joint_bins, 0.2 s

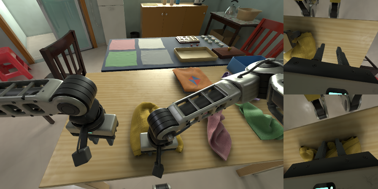R joints 79 28 -110 129 -114 77 -74, 258 -73 775, 0 0 -100, 1 100 0, 30. L joints 77 37 -85 135 80 -95 86, 280 98 872, 0 0 -100, 19 98 0, 39. Torso joints 359. Base. Head -6 46. Camera 120 -8 1234, 69 -7 -72, -10 -99 0

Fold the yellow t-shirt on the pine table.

128 128 128 127 129 128 127 47 128 128 128 128 128 128 128 90 128 128 128 128 128 128
